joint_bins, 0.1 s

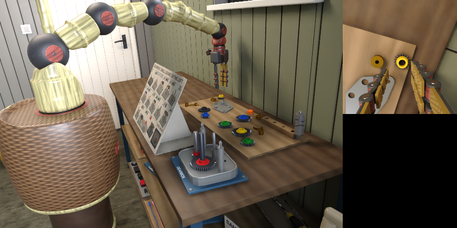R joints -37 66 11 36 0 67 90, 700 502 96, 0 -1 -100, 80 60 -1, 40. Torso joints 252. Base. Camera 428 -911 494, -1 93 -36, 99 -3 -10

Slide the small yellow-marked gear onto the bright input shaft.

128 131 128 126 128 127 128 77 128 128 128 128
